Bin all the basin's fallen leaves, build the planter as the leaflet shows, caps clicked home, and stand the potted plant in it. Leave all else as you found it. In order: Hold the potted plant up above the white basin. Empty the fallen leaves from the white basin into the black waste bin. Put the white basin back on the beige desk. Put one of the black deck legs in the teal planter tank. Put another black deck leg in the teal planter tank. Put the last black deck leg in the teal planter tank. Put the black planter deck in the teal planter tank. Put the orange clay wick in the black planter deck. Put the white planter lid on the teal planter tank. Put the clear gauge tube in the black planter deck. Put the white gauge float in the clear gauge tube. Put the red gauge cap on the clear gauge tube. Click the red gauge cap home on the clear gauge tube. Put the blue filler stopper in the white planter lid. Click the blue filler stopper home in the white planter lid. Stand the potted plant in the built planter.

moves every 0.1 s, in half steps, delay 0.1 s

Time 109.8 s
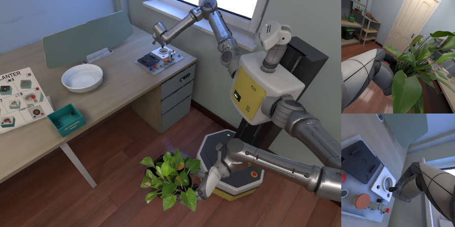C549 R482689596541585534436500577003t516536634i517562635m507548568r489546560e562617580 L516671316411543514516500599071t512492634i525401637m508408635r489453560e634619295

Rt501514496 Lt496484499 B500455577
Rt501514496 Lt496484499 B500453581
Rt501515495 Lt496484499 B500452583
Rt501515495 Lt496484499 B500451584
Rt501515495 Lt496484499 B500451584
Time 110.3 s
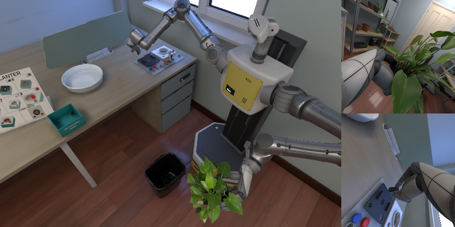C549 R437689570530585544417500556003t516536634i517562635m507548568r489546560e518618577 L548671310411543489488500599071t512492634i525401637m508408635r489453560e667619324

Rt501514495 Lt496484499 B500452582
Rt501514496 Lt496484499 B500454580
Rt501514496 Lt496484499 B499456576
Rt501514496 Lt496484499 B499458572
Rt501515495 Lt496484499 B499461566
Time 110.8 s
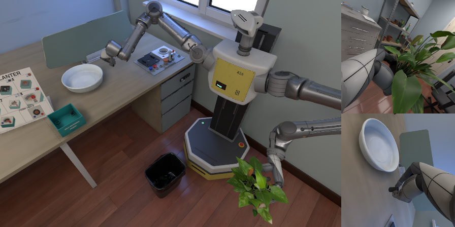C549 R400689530516585551404500529003t516536634i517562635m507548568r489546560e475618560 L582671314418543463459500591071t512492634i525401637m508408635r489453560e692619362

Rt501515495 Lt496484499 B499465559
Rt501515495 Lt496484499 B499470551
Rt501514495 Lt496484499 B499475544
Rt501514496 Lt496484499 B499480535
Rt501514496 Lt496484499 B500486526
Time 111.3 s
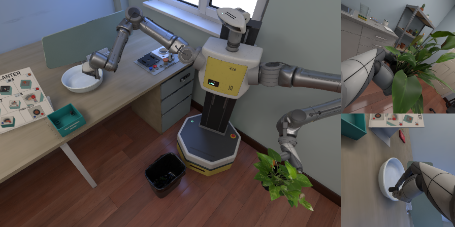C549 R380689494504585553400500507003t516536634i517562635m507548568r489546560e445618539 L606671324428543446440500580071t512492634i525401637m508408635r489453560e703619397

Rt501514495 Lt496484499 B500491516
Rt501515495 Lt496484499
Rt501515495 Lt496484499
Rt501514496 Lt496484499
Rt501514496 Lt496484499
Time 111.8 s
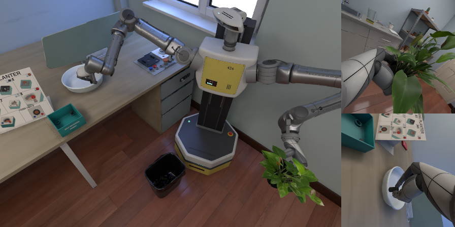C549 R378689487502585553400500503003t516536634i517562635m507548568r489546560e442617536 L610671326430543443437500578071t512492634i525401637m508408635r489453560e703619401

Rt501514496 Lt496484499
Rt501515495 Lt496484499
Rt501515495 Lt496484499
Rt501515495 Lt496484499
Rt501514495 Lt497484499
Rt501514496 Lt497484499
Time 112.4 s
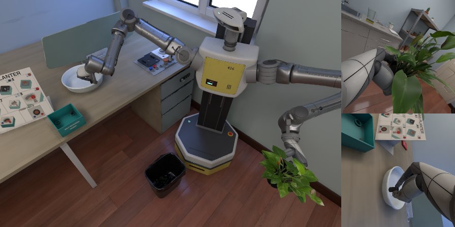C549 R378689487502585553400500503003t516536634i517562635m507548568r489546560e442617536 L610671326430543443437500578071t512492634i525401637m508408635r489453560e703619401

Rt501514496 Lt497484499
R499498497500496500500t501514496 Lt497484499
R496500491500490500500t501515495 Lt497484499
R490502481500482500500t501515495 Lt497484499
R483504473500474500500t501515495 Lt497484499
R479506466499468502500t501514495 Lt497484499
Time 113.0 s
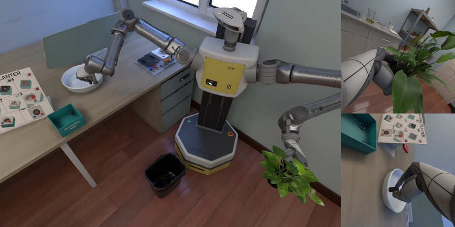C549 R376690485498585553400501496003t516536634i517562635m507548568r489546560e442618536 L610671326430543443437500578071t512492634i525401637m508408635r489453560e703619401

R476508465499466502500t501514495 Lt497484499
R475508462499464502500t501514496 Lt497484499
R475508462498462499500t501514496 Lt497484499
R475508462498462499500t501514496 Lt497484499
R475508462499462502500t501515495 Lt497484499
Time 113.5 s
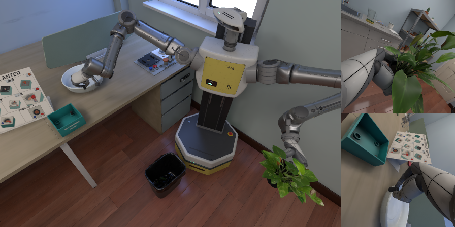C549 R369692475482585550406501466003t516536634i517562635m507548568r489546560e441620535 L610671326430543443437500578071t512492634i525401637m508408635r489453560e703619401

R473508461499462502500t501515495 Lt497484499
R472508463497462501500t501515495 Lt497484499
R474508464497462501500t501514495 Lt497484499
R474506464497462501500t501514496 Lt497484499
R474506464499462502500t501514496 Lt497484499
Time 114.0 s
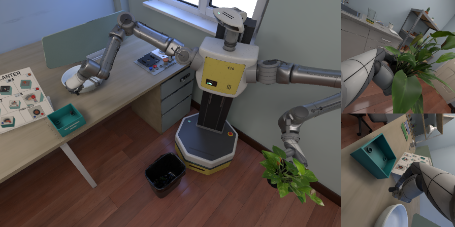C549 R361695464467585541423500436003t516536634i517562635m507548568r489546560e439623534 L610671326430543443437500578071t512492634i525401637m508408635r489453560e703619401

R472508463499462502500t501514496 Lt497484499
R472508463498462499500t501515495 Lt497484499
R472508463498462499500t501515495 Lt497484499
R474508464499462502500t501515495 Lt497484499
R473508465499462502500t501514495 Lt497484499
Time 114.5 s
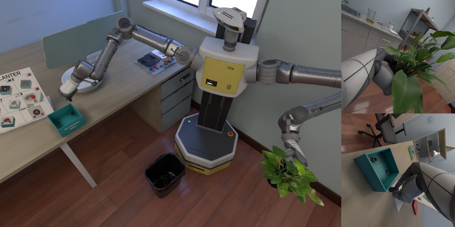C549 R353697453455585527449501414003t516536634i517562635m507548568r489546560e437628531 L610671326430543443437500578071t512492634i525401637m508408635r489453560e703619401

R471506465498462499500t501514496 Lt497484499
R471504465498464499500t501514496 Lt497484499
R472506463499464502500t501514496 Lt497484499
R472506463501462503500t501515495 Lt497484499
R472506463499462502500t501515495 Lt497484499
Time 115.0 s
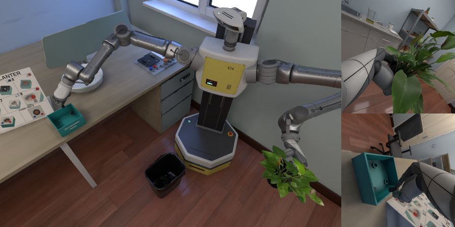C549 R345700443449585510480500402003t516536634i517562635m507548568r489546560e433636524 L610671326430543443437500578071t512492634i525401637m508408635r489453560e703619401

R472506463499462502500t501515495 Lt497484499
R475504466500466500500t501514495 Lt497484499
R479504471502470501500t501514496 Lt497484499
R485502476501476503500t501514496 Lt497484499
R491502486499484502500t501514496 Lt497484499
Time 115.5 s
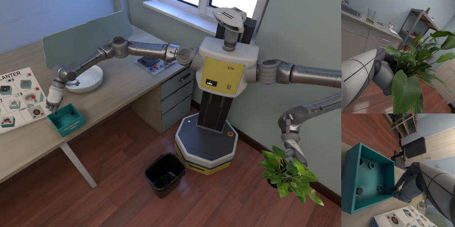C549 R337702432448585494512500401003t516536634i517562635m507548568r489546560e429648510 L610671326430543443437500578071t512492634i525401637m508408635r489453560e703619401

R497498494500492500500t501515495 Lt497484499
Rt501515495 Lt497484499
Rt501515495 Lt497484499
Rt501514495 Lt497484499
Rt501514496 Lt497484499
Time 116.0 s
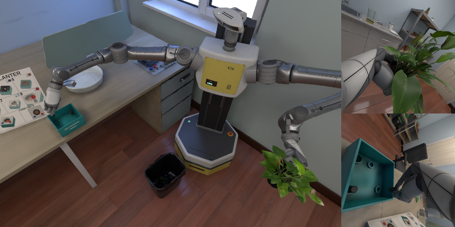C549 R336703430448585490520500402003t516536634i517562635m507548568r489546560e428651504 L610671326430543443437500578071t512492634i525401637m508408635r489453560e703619401

Rt501514496 Lt497484499
Rt501514496 Lt497484499
Rt501515495 Lt497484499
Rt501515495 Lt497484499
R504496502500498500500t501515495 Lt497484499
Rt501514495 Lt497484499
Rt501514495 Lt497484499
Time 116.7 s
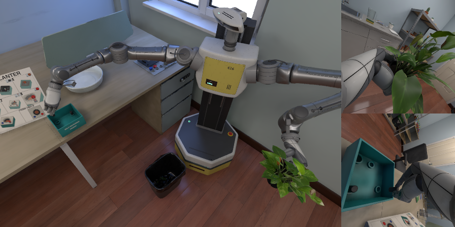C549 R336703430449585489520500402003t516536634i517562635m507548568r489546560e428651504 L610671326430543443437500578071t512492634i525401637m508408635r489453560e703619401

Rt501514496 Lt498484499
Rt501514496 Lt498484499
Rt501514496 Lt498484499
Rt501515495 Lt498484499
Rt501515495 Lt498484499
Rt501515495 Lt498484499
Rt501514495 Lt498484499
Rt501514495 Lt498484499
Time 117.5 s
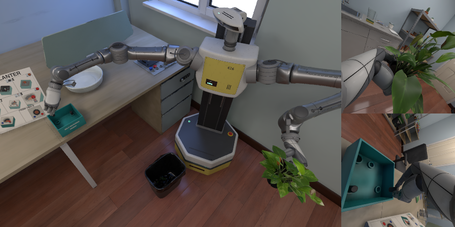C549 R336703430449585489520500402003t516536634i517562635m507548568r489546560e428651504 L610671326430543443437500578071t512492634i525401637m508408635r489453560e703619401

R504500500t501514496 Lt498484499
R503512499t501514496 Lt498484499
R503528499t501514496e502510488 Lt498484499
R501544498501500503500t501515495 Lt498484499
R500550500t501515495 Lt498484499
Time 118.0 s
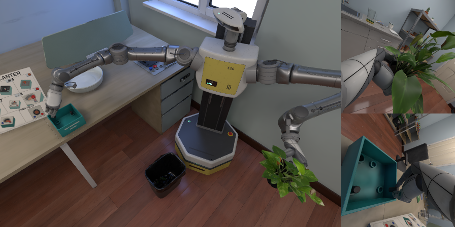C549 R336707429448585489520500402003t516536634i517562635m507548568r489546560e428652503 L610671326430543443437500578071t512492634i525401637m508408635r489453560e703619401

R502546501t501515495 Lt498484499
R504536502t501514496 Lt498484499
R504522502t501514496 Lt498484499
R504512502t501514496 Lt498484499
Rt501515495 Lt498484499
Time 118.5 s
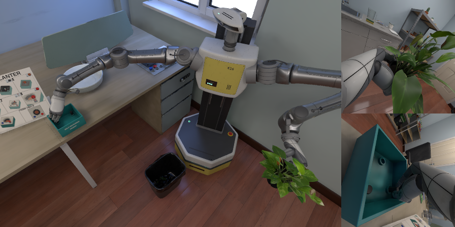C549 R335718429448585490520500402003t516536634i517562635m507548568r489546560e428658501 L610671326430543443437500578071t512492634i525401637m508408635r489453560e703619401

Rt501515495 Lt498484499
Rt501515495 Lt498484499
Rt501514495 Lt498484499
R502498501t501514496 Lt498484499
R502502501t501514496 Lt498484499
R504506500t501514496 Lt498484499
R504504502t501515495 Lt498484499
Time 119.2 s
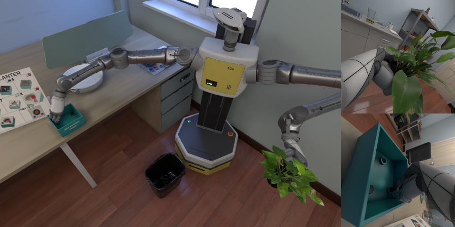C549 R335719429448585490520501402003t516536634i517562635m507548568r489546560e428658501 L610671326430543443437500578071t512492634i525401637m508408635r489453560e703619401

Rt501515495 Lt498484499
Rt501515495 Lt498484499
Rt501514496 Lt498484499
Rt501510497i502490497 Lt498484499
Rt500503499i500497499 Lt498484499
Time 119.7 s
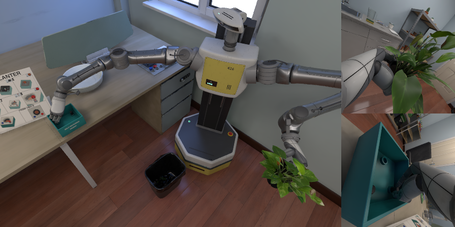C549 R335719429448585490520501402003t516536634i517562635m507548568r489546560e428659501 L610671326430543443437500578071t512492634i525401637m508408635r489453560e703619401

R502496501t500499500i500501500 Lt498484499
Lt498484499m499514498
R502494501i500501500 Lt498484499
Rt500499500 Lt498484499
Rt499497500i499503500 Lt498484499
